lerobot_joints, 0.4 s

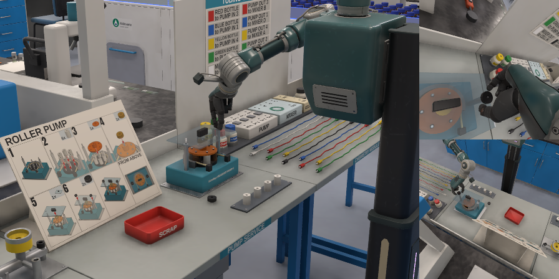R joints 87 45 -109 110 44 -83 112, 545 -172 164, 0 0 -100, 80 -60 0, 19, tips 15 23 124, 15 71 125, 6 43 74, -10 40 66, -22 39 59. Torso joints 786. Base. Camera -528 1342 768, 55 -76 -33, -81 -59 0
{"j1.pos": 86.9, "j2.pos": 44.6, "j3.pos": -108.8, "j4.pos": 110.0, "j5.pos": 44.1, "j6.pos": -83.1, "j7.pos": 112.3, "grip.pos": 20, "thumb_x.pos": 15.1, "thumb_y.pos": 23.0, "thumb_z.pos": 124.4, "index_x.pos": 15.1, "index_y.pos": 70.9, "index_z.pos": 125.4, "middle_x.pos": 6.2, "middle_y.pos": 43.3, "middle_z.pos": 74.0, "ring_x.pos": -9.9, "ring_y.pos": 40.4, "ring_z.pos": 65.8, "little_x.pos": -21.7, "little_y.pos": 39.2, "little_z.pos": 59.2, "t1.pos": 786.2, "forward.pos": 0.0, "left.pos": 0.0, "turn_left.pos": 0.0}

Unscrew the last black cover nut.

{"j1.pos": 82.4, "j2.pos": 33.6, "j3.pos": -101.4, "j4.pos": 95.6, "j5.pos": 58.8, "j6.pos": -105.3, "j7.pos": 141.2, "grip.pos": 12, "thumb_x.pos": 15.1, "thumb_y.pos": 28.0, "thumb_z.pos": 124.4, "index_x.pos": 15.1, "index_y.pos": 65.8, "index_z.pos": 125.4, "middle_x.pos": 6.1, "middle_y.pos": 43.5, "middle_z.pos": 74.3, "ring_x.pos": -9.9, "ring_y.pos": 39.7, "ring_z.pos": 65.2, "little_x.pos": -21.3, "little_y.pos": 39.1, "little_z.pos": 58.6, "t1.pos": 786.0, "forward.pos": 0.1, "left.pos": 0.1, "turn_left.pos": 0.0}
